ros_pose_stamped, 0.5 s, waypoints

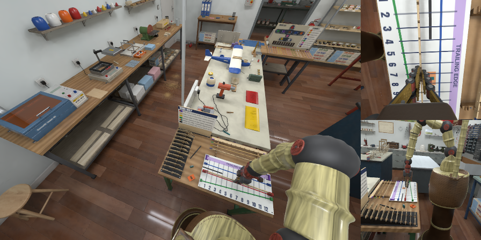R 449 28 66, 0 -1 -100, 96 27 0, 4. Base. Camera 40 236 1040, 51 36 -78, 58 -82 0
pose: {position: {x: 0.4488, y: 0.0276, z: 0.0661}, orientation: {x: 0.603, y: 0.798, z: -0.003, w: 0.002}}
gripper: {position: 0.0044}
base: {forward: 0.0000, left: 0.0000, turn_left: 0.000}

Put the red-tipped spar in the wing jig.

pose: {position: {x: 0.4484, y: 0.0278, z: 0.0418}, orientation: {x: 0.603, y: 0.798, z: -0.001, w: 0.002}}
gripper: {position: 0.0004}
base: {forward: -0.0001, left: -0.0001, turn_left: 0.000}
